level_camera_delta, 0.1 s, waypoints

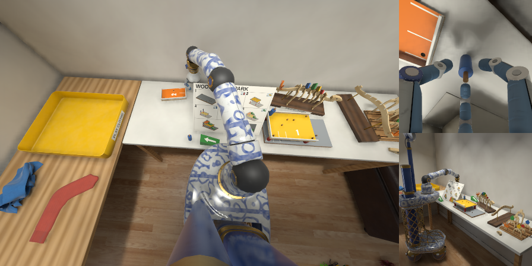R -34 728 660, 0 100 -1, 100 0 2, 46, tips 0 -31 146, 27 16 147, -27 15 147. Base. Camera 785, 0 92 40, 100 0 0

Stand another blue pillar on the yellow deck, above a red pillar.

R500514500500501500500t500500500i500500500m500500500 B500500500
